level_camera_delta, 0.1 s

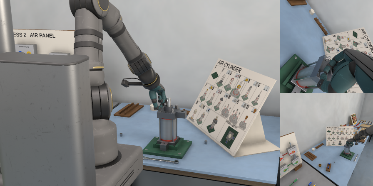R 62 460 1393, 15 99 -8, 50 -1 87, 0, tips 15 30 91, 15 47 93, 6 37 53. Base. Camera 1414, -1 27 96, 100 2 0

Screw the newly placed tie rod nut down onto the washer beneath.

R500504499499500500501t503526480i507474475m500500500 B500500500
